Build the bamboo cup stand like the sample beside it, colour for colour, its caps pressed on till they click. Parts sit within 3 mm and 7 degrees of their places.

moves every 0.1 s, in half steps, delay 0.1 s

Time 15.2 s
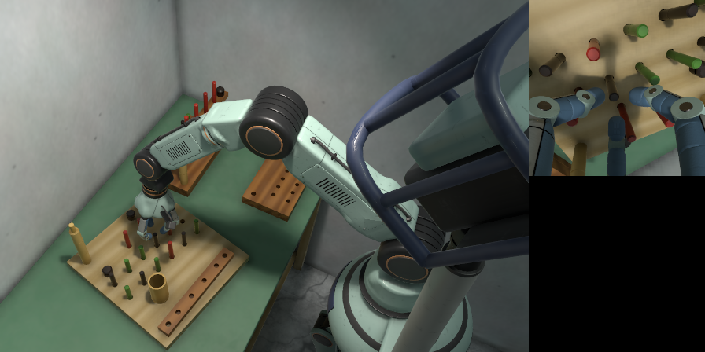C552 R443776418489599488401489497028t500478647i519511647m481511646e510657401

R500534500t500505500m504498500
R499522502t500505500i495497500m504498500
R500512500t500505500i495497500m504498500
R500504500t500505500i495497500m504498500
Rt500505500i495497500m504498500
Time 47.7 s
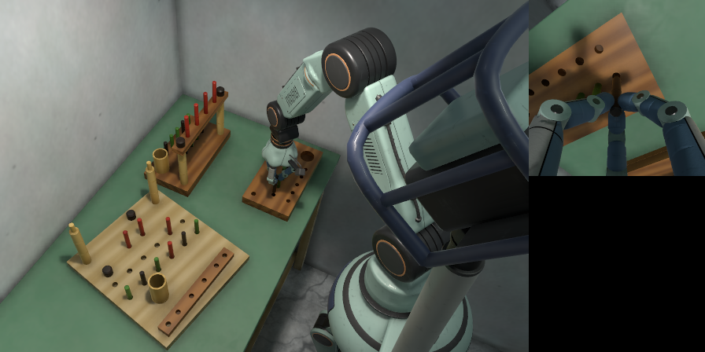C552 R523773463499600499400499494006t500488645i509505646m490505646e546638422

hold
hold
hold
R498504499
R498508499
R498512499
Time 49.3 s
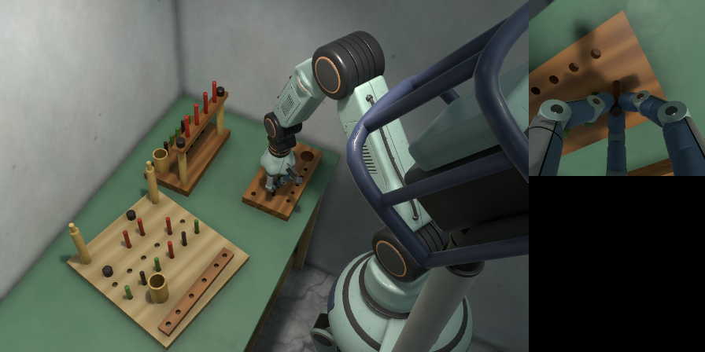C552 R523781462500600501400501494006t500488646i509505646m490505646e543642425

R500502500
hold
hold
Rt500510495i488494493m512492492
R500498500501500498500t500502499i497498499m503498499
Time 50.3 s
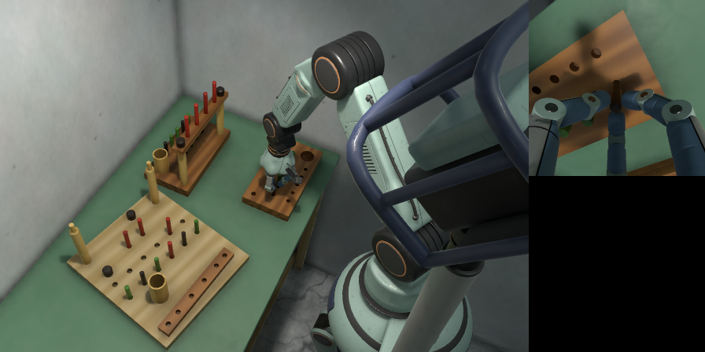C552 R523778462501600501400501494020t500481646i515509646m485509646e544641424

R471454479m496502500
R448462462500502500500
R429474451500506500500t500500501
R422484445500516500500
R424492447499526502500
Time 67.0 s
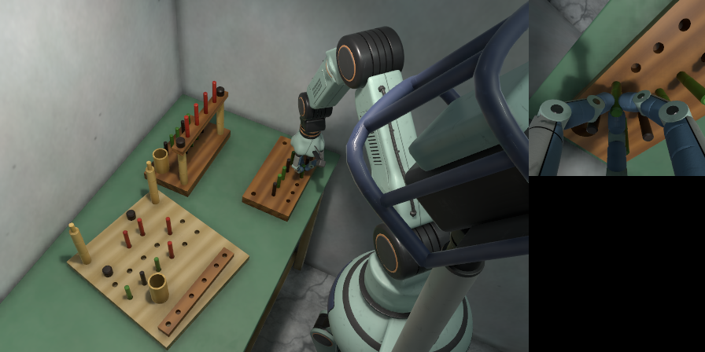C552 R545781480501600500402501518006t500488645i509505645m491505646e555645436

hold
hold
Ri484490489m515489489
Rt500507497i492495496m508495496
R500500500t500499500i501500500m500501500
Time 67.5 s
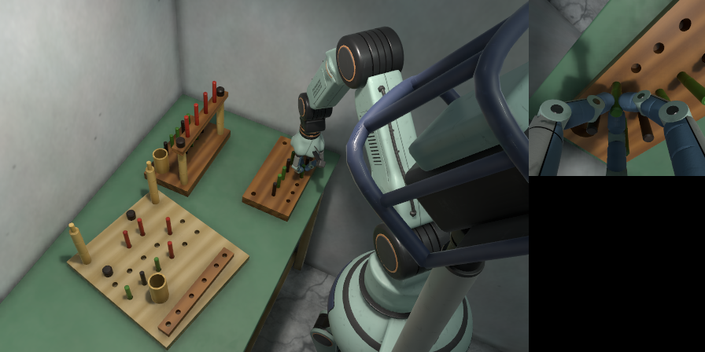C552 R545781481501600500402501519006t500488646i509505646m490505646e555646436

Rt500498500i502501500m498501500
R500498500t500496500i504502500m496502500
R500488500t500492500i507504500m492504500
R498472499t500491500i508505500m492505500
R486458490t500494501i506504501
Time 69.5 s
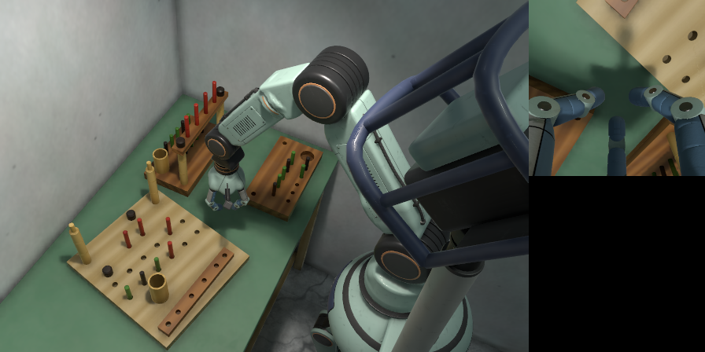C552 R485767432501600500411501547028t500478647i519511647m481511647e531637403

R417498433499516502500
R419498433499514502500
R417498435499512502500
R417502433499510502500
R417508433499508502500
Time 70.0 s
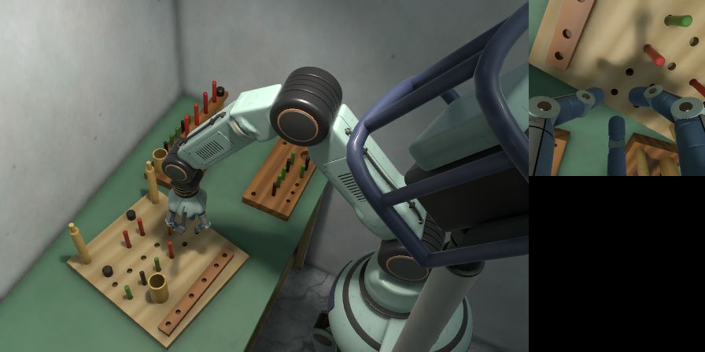C552 R462766413501600500418500558028t500478647i519511647m481511647e520643394

R420514436
R433528444
R450540457
R470542475
R488534490
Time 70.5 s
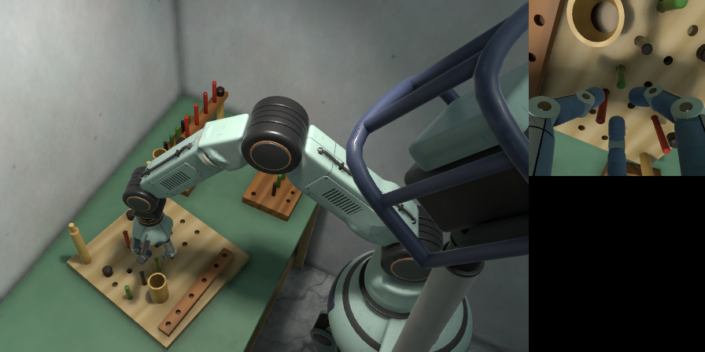C552 R446774400500600500419500559028t500478647i519511647m481511647e509653388

R499518498
hold
hold
R500500500
R500502500t500506500i495497500m505497500
R500516500500502500500
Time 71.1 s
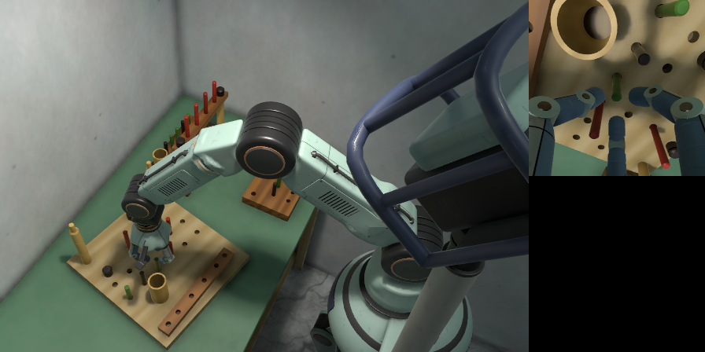C552 R446776400500600500419500559028t500478647i519511647m481511647e508655388

R501528498t500506500m505497500
R500528500t500506500i495497500m505497500
R500522500t500506500i495497500m505497500
Rt500506500i495497500m505497500
Rt500506500i495497500m505497500
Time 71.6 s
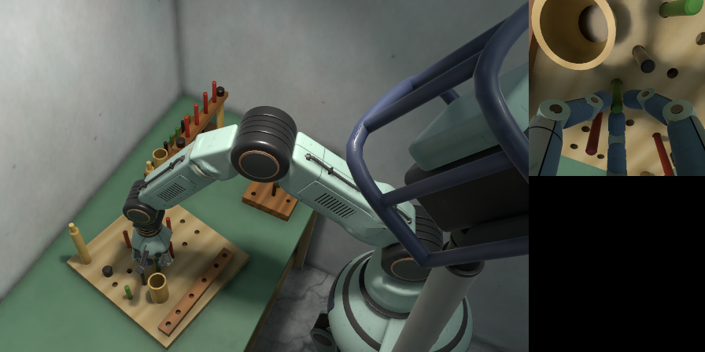C552 R446782399500600500420500560011t500488647i512507647m488507647e506658388

R500500500t500503498i496497497m505497497
Rt500509494i488493492m512493492
Rt500514490i481489486m519489486
Rt500516491i480489486m520489486
hold
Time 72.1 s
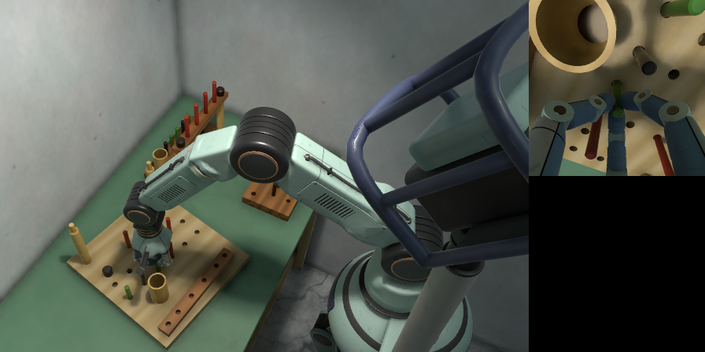C552 R446782400500600500420500560006t500490646i510506646m490505646e506658388

R500498500
R500486500
R500472500
R507458498
R519448499
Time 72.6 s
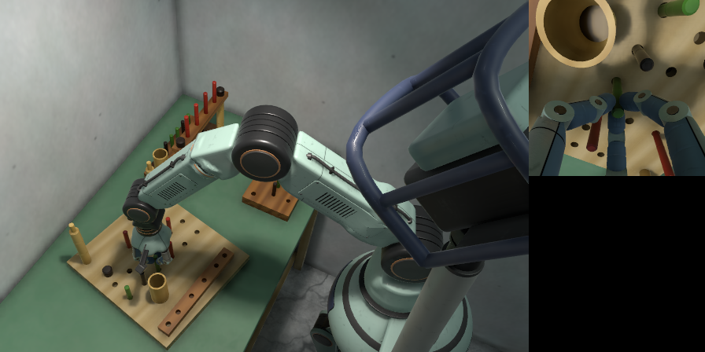C552 R446779400500600500420500560006t500490646i510506646m490505646e507656388

R545448504
R569456513
R586470528499498498500
R589482544499496498500
R591490555501494498500
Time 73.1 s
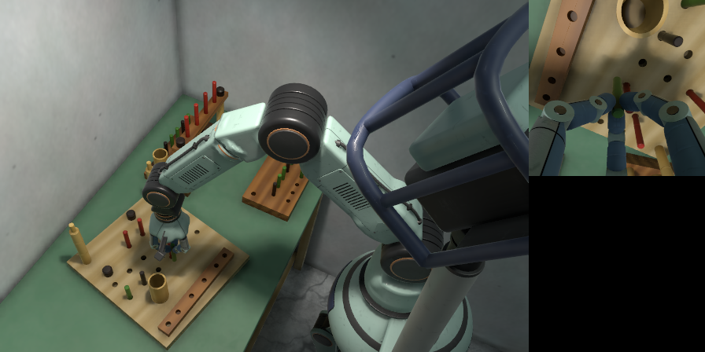C552 R462767404500600500419500559006t500490646i510506646m490505646e521641390

R587494560500492500500
R586498564500490500500
R585498566501488498500
R583498565501486498500
R581498565501486498500
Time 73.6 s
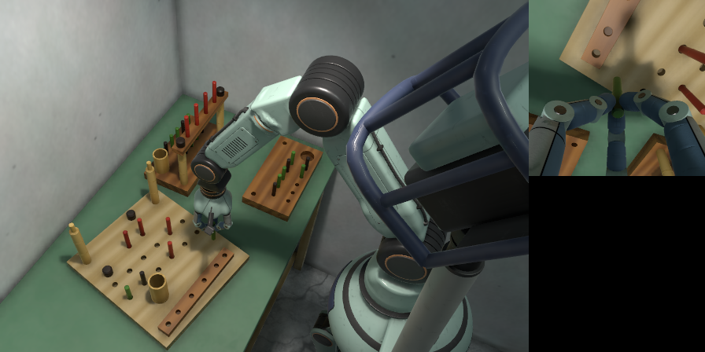C552 R486766420500600500414500551006t500490646i510506646m490505646e533634398

R583498565501486498500
R583498565501486498500
R581498565501486498500
R583500565500486500500
R583500565502488501500
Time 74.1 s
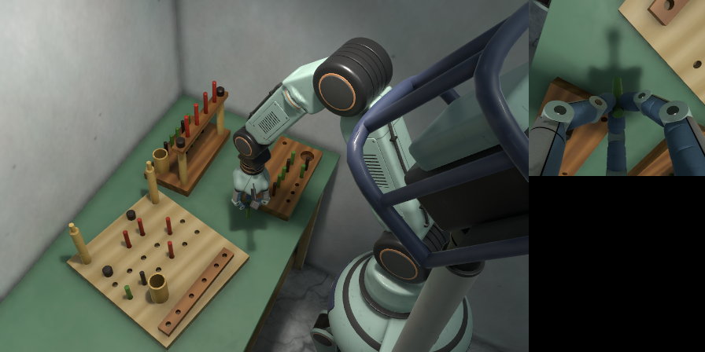C552 R506766436500600499408500540006t500490646i510506646m490505646e542631405

R583500567502490499500
R578500570501490498500
R575502573501492498500
R569506578501494498500
R564510583m520491487
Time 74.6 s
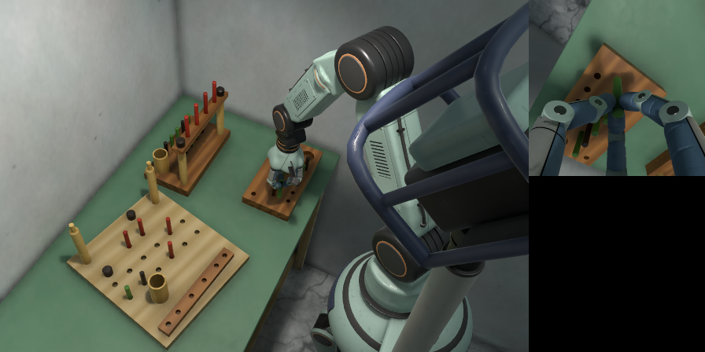C552 R530766457500600499405500531006t500490646i510506646m490505646e553632416

R552522575
R541532561
R523534538
R510530515
R501518502
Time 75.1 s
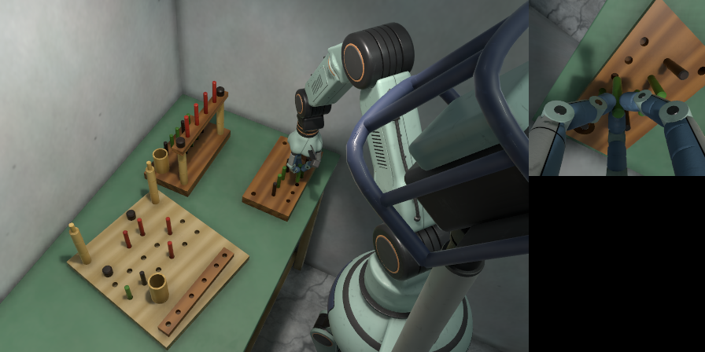C552 R541773473500600499405500530006t500490646i510506646m490506646e555639428

R500506500
hold
hold
R500502500
R500506500
R499510502
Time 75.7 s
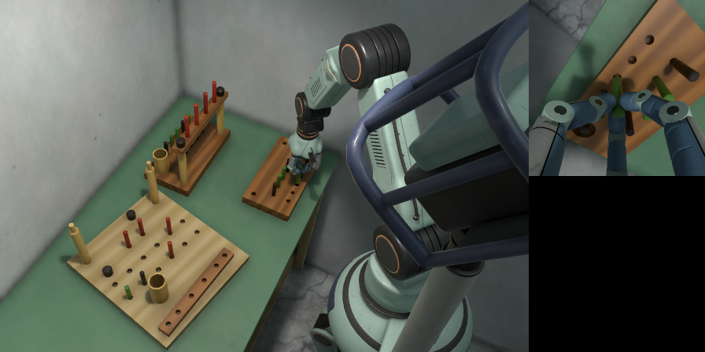C552 R541775473500600500405500530006t500490646i510506646m490506646e555639429

R499512502
R500512500
R500512500
R500512500
R500510500502500501500
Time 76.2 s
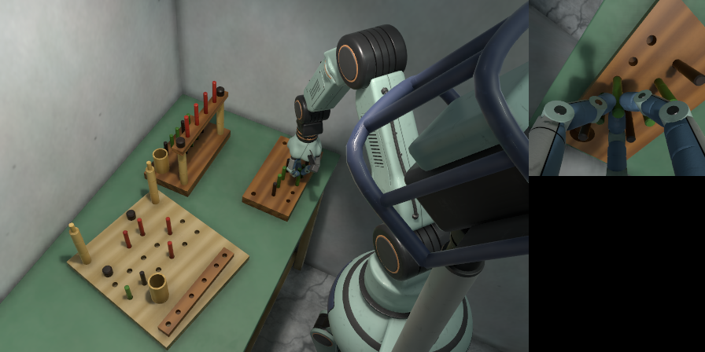C552 R541778473500600500405500530006t500490646i510506646m490506646e554641430

R501510498
R501512498501500502500
R501512498501500502500
R502510499502500501500
R502508501
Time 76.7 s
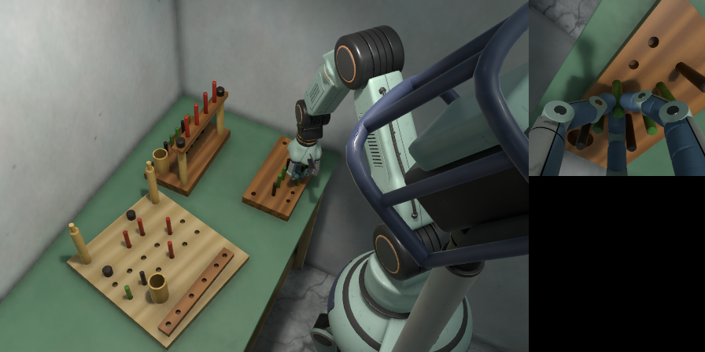C552 R541781473499600501405499530006t500490646i510506646m490506646e554642432

R500506500502500501500
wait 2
R500500500t500512494i483490490m518491489
Rt500505497i493496496m508496496
Rt500499500i501500500m499500500
R500498500t500497500i502501500m498501500
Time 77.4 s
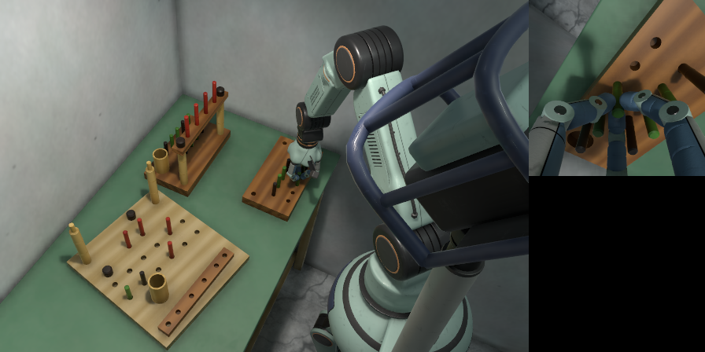C552 R542782473499600502405498530006t500490646i510506646m490506646e554643432

R500486500t500496500i504502500m496502500
R496470499t500490500i508505500m492505500
R485458487i508505500
R466452474i505503500
R444460457500498500500
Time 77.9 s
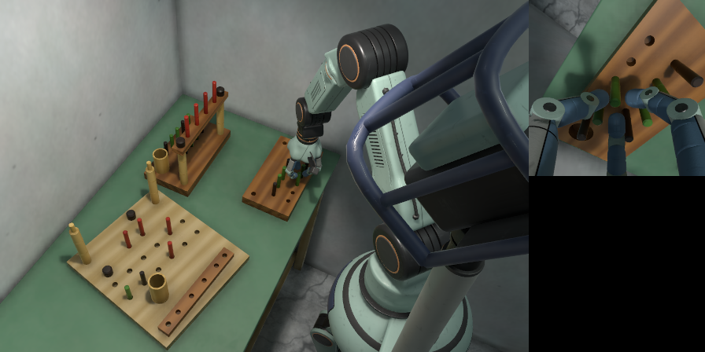C552 R540776472499600502405498530023t500480646i517510646m483510647e554639428

R425474443500496500500
R415484434498492499500
R413490434498488499500
R413494434498484501500
R413496434499480502500
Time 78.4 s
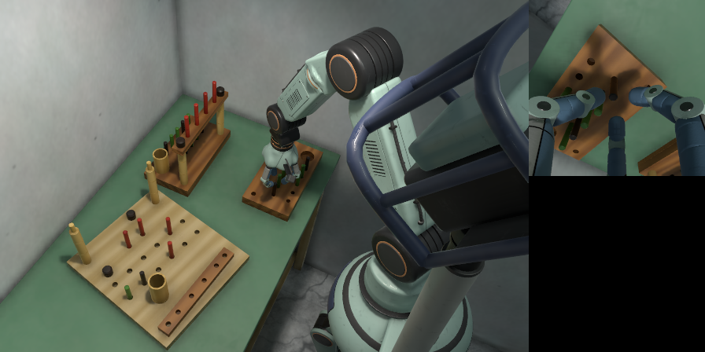C552 R521769457500600502403499525028t500478646i519511646m480511647e547634416

R412496436500476500500
R410496435498472499500
R413498434498470499500
R413498434498468501500
R413496434498468501500
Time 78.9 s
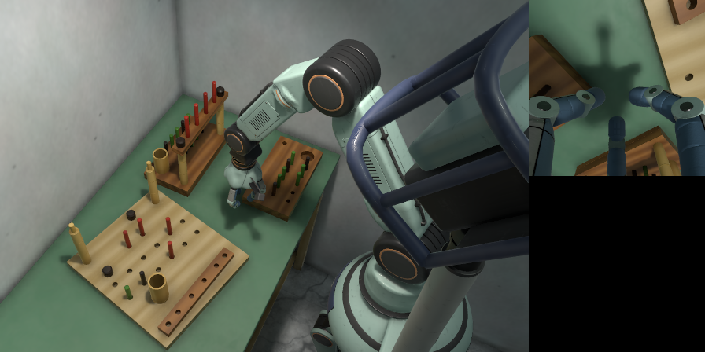C552 R494768437500600502400500498028t500478646i519511646m480511647e534635404

R415496434498468499500
R413498434498468499500
R413498434498470501500
R412498436499472502500
R413498434499474502500
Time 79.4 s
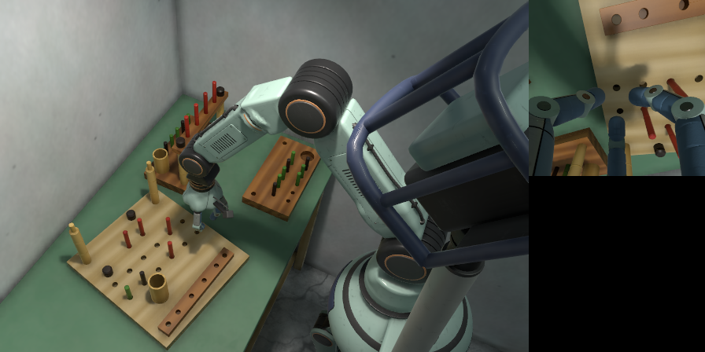C552 R473767420500600500404500472028t500478646i519511646m480511647e525639397

R413498432498478499500
R413500432498482499500
R415506432499488502500
R420514432499492502500
R436526434
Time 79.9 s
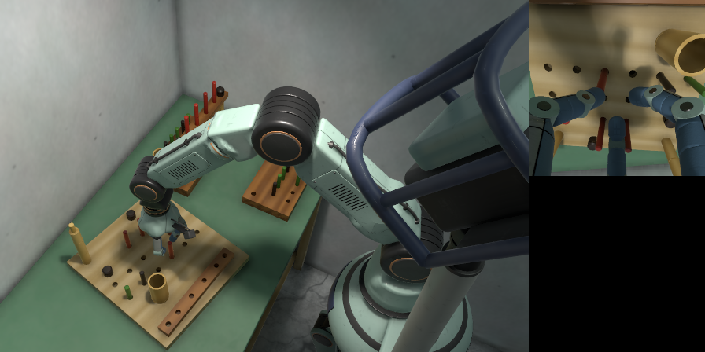C552 R449767402500600500411501455028t500478646i519511646m480511647e513648388

R454538443
R475540464
R488534482
R497518495
R500506500
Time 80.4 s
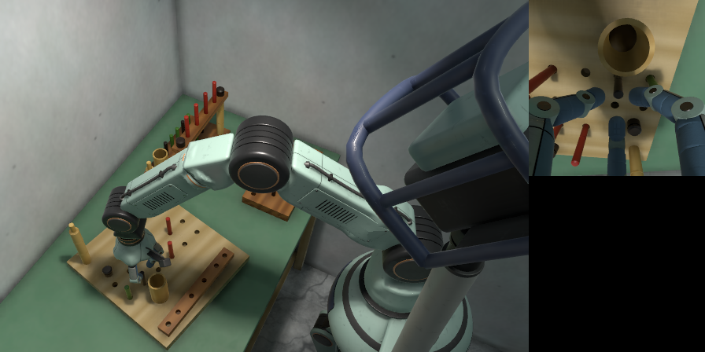C552 R438776389500600500412500453028t500478646i519511646m480511647e505659383

hold
hold
R500514500t500504500i496498500m505497500
R502530501
R502532501t500504500i496498500
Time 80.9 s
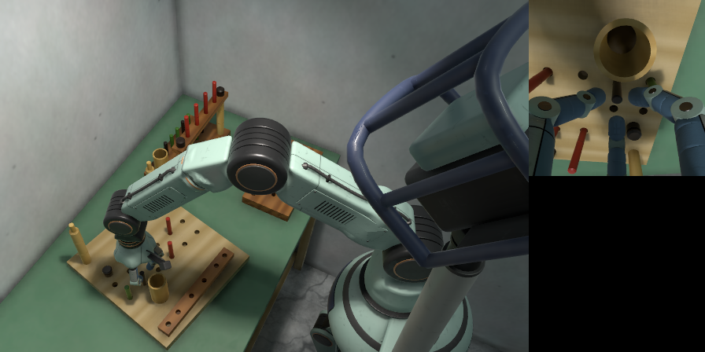C552 R438779390500600500412500453023t500481646i517510646m483510647e504660383

R500522500t500504500i496498500m505497500
R500510500t500504500i496498500m505497500
Rt500504500i496498500m505497500
Rt500504500i496497500m505497499
Rt500504500i496497500m505497499
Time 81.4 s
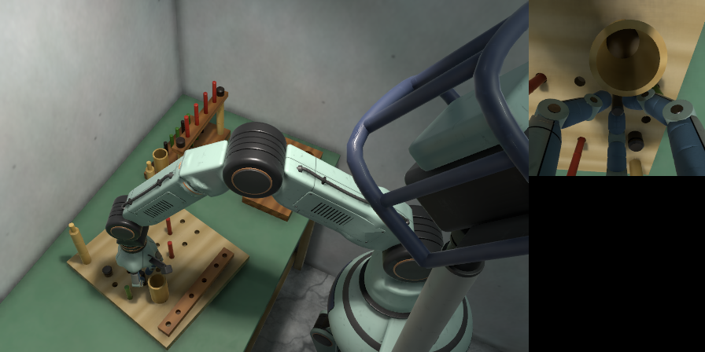C552 R438782390500600500412500453011t500486646i512507647m489506647e503662383

Rt500502500i498499500m503498500
Rt500505497i493496495m508496495
Rt500511494i485491490m515491490
R500498500t500515491i480488486m520488485
R500486500m519489487
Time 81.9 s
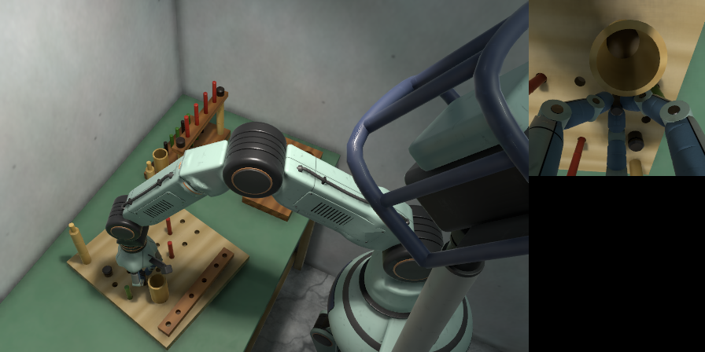C552 R438782390500600500412500453006t500488646i510506646m492504646e503662383

R500472500i482489488m519490487
R504456507
R512444516
R533446530
R556454539
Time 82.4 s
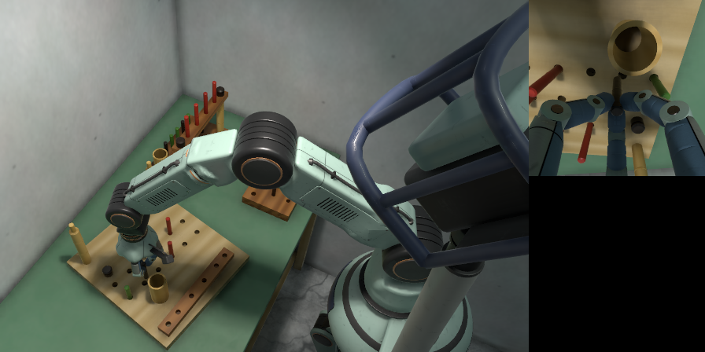C552 R442771393500600500412500453006t500488646i510506646m492504646e509653384

R579468543500502500500
R594480543500504500500
R597490548501508498500
R595494554501510498500
R589498559501512498500
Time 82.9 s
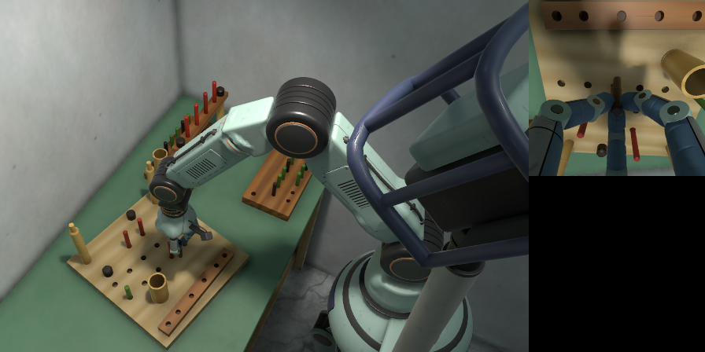C552 R463766404499600500410499457006t500488646i510506646m492504646e520641389

R588498562501514498500
R588498564501514498500
R585498566501514498500
R585500566501516498500
R585500566500516500500
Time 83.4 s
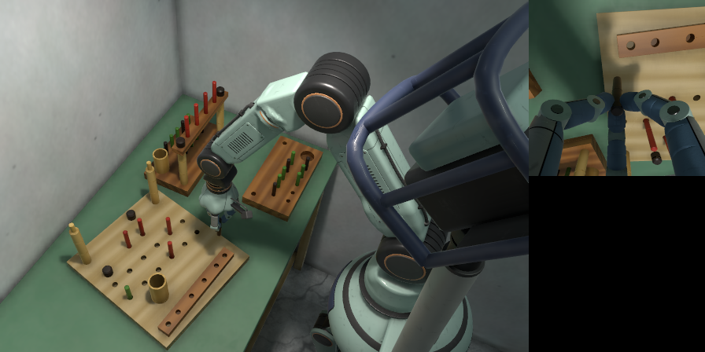C552 R489765423500600500404500470006t500488646i510506646m492504646e534633398

R585500566500516500500
R587500566501516498500
R585500566501514498500
R583500567501512498500
R583500567501510498500
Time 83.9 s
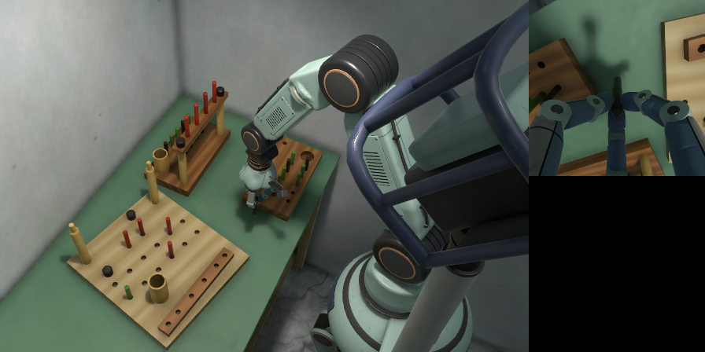C552 R510765440499600499402499483006t500488646i510506646m492504646e543630405

R582502569501510498500
R580506570
R575512571502504499500
R564522566
R550532558
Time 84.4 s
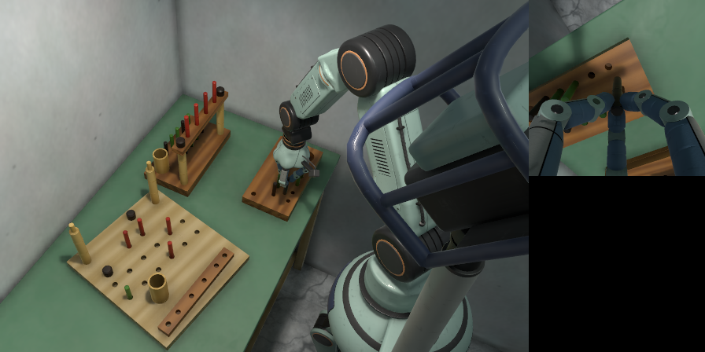C552 R534768460499600500401499489006t500488646i510506646m492504646e553632418

R529534537
R512530516
R503518503
hold
R500500500500500500500
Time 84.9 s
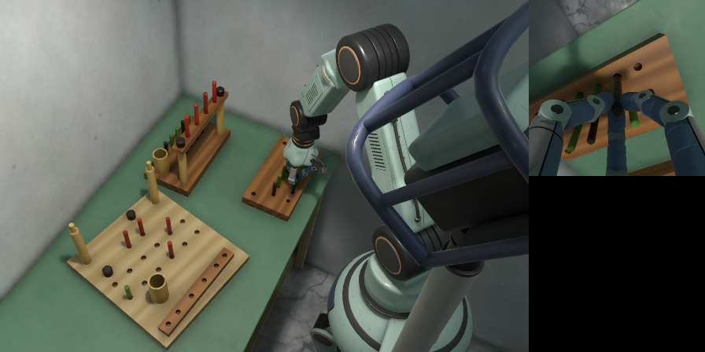C552 R538774465500600500401500489006t500488646i510506646m492504646e553637424

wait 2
R500502500
R500506500
R500510500
R498510501
R498510499
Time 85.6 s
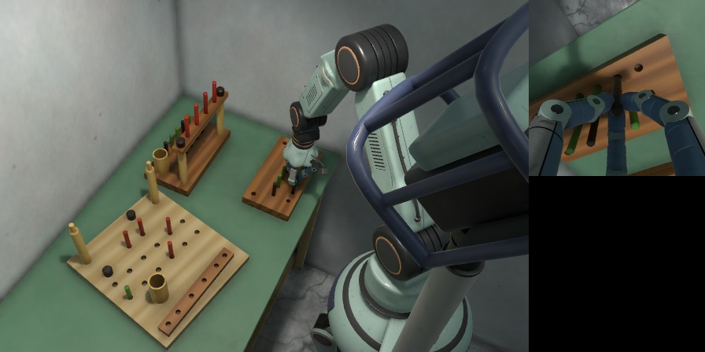C552 R538776465500600500401500489006t500488646i510506646m492504646e552638425

R500512500
R500512500
R500512500
R498510499501500498500
R498510499
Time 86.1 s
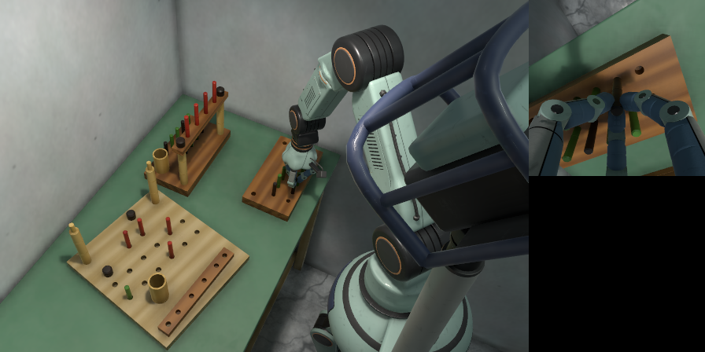C552 R538778465500600500401500489006t500488646i510506646m492504646e552639427

R500512500
R500512500
R499512502499500498500
Ri482488488m518490488
hold
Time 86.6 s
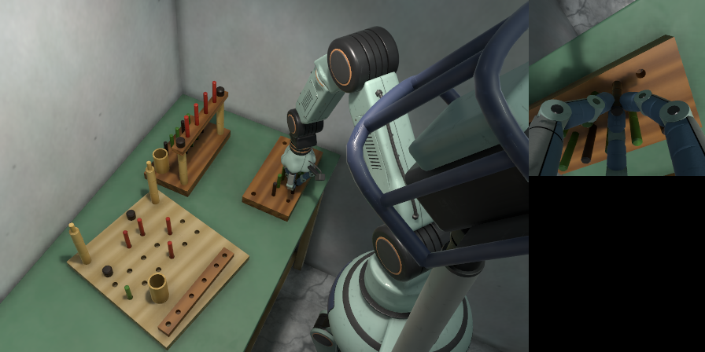C552 R537782466502600500401502489006t500488646i510506646m492504646e550642429

R501502498
hold
Rt500512494i485489490m516492490
Rt500505497i493495496m507496496
R500500500t500499500i501500500m499500500
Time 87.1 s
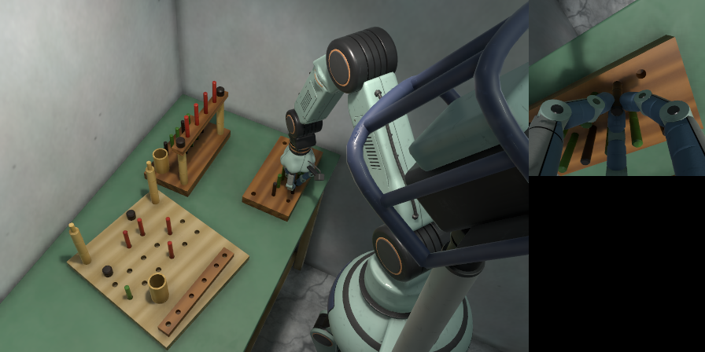C552 R537782465502600500401502489006t500488646i510506646m492505646e550642429

Rt500497500i502502500m498501500
R500500500t500496500i504503500m496503500
R500488500t500491500i508505500m490506500
R498472499
R487458488t500495501i505502501
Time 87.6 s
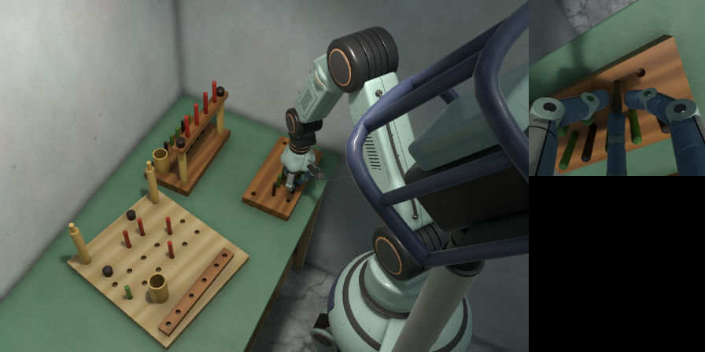C552 R537779465502600500401502489024t500479646i517510646m484509646e551640427

R470452475m497502501
R446456458
R425470441500498500500
R413482432500494500500
R412488429499490502500
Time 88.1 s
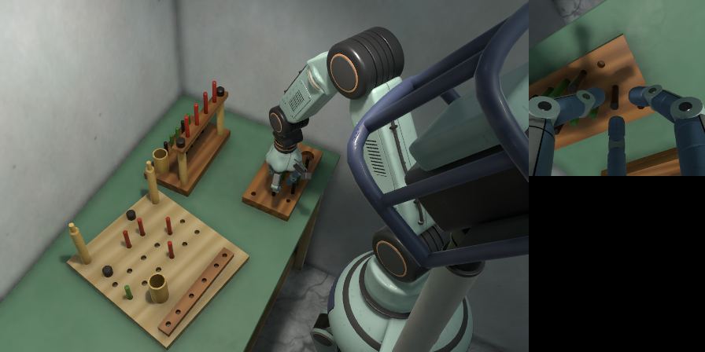C552 R521769453502600500401502487028t500478647i519511647m480511647e546633414

R411490431499484502500
R413494432498482501500
R411496431498478501500
R409496431499476502500
R412494429499474502500
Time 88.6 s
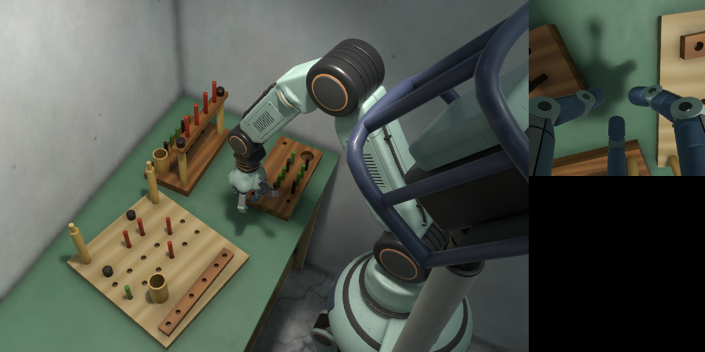C552 R497767434502600501405502469028t500478647i519511647m481511647e536634404

R414494430498472501500
R411496431498472501500
R411496433499472502500
R411496431499472502500
R412494429499474504500
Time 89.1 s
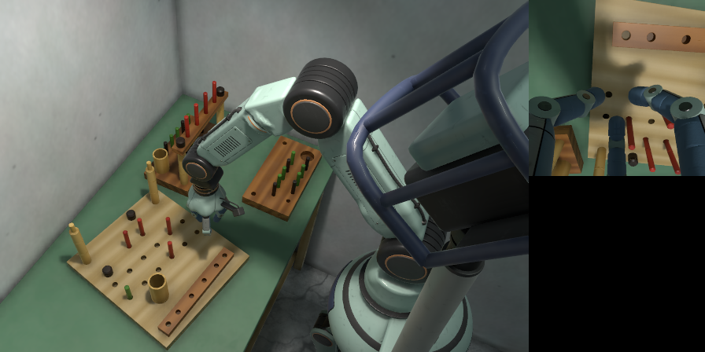C552 R476766417501600501415502448028t500478647i519511647m481511647e528637396

R412496429497474503500
R411496431498476501500
R411498431499480502500
R414500430499484502500
R416508430499488502500
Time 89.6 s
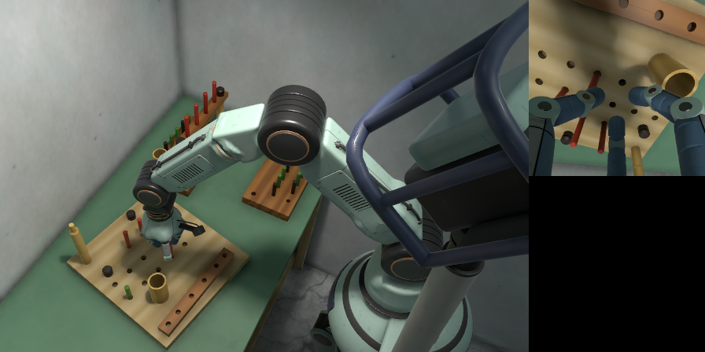C552 R452765398500600500428500431028t500478647i519511647m481511647e517644387

R416518430499492502500
R425532435500494500500
R439546445
R460548464499500502500
R482538482
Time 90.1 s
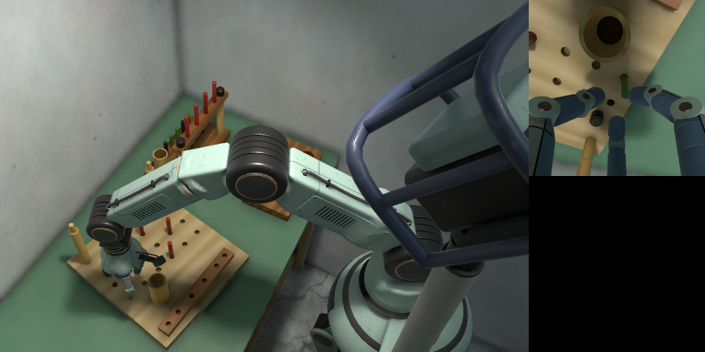C552 R431774380501600500432501427028t500478647i519511647m481511647e502662378

R495522495
hold
hold
R499514502t500504500i496498500m504498500
R499528502t500506500i495497500m505497500
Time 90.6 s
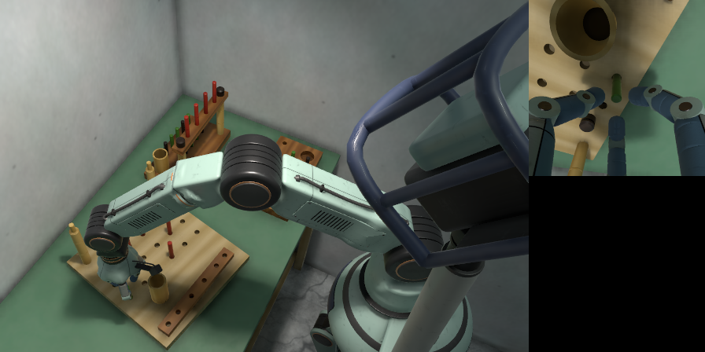C552 R431777379500600500432500427027t500479647i519510647m481511647e501664377

R499530502i495497500m505497500
R500522500t500506500i495497500m506497500
R502512501t500505500i495497500m506497500
Rt500505500i495497500m506497500
R500500500t500506499i494497499m506497499
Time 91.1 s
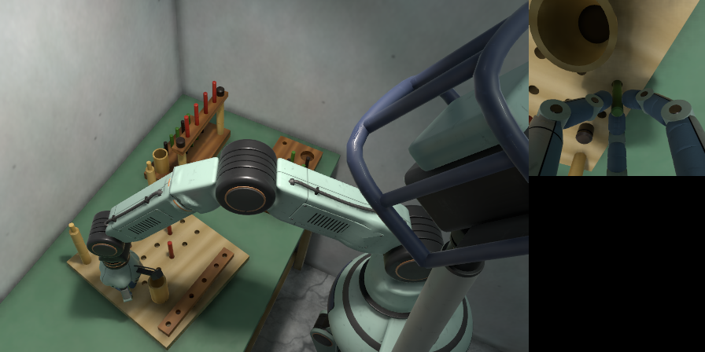C552 R431782380500600500432500427010t500487647i512506647m489507648e499667378

Rt500501500i498499499m503498499
Rt500507496i490495494m510494494
Rt500512493i483491489m517490489
Rt500517490i479488485m521488484
R500498500t500515491m521488485
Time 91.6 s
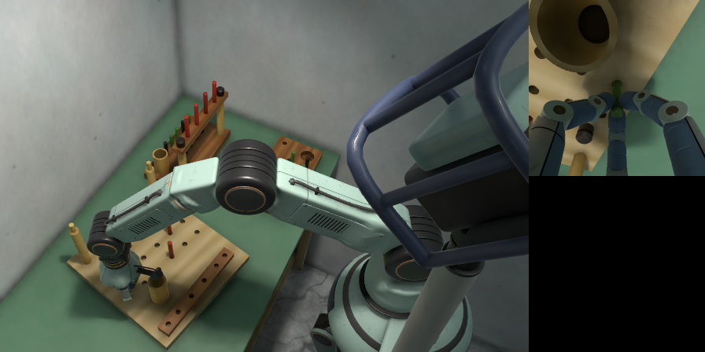C552 R431782380500600500432500427006t500489646i510505646m490506647e499667378

R500486500
R501472502i480489487m520488486
R506454508
R515444521
R534446541
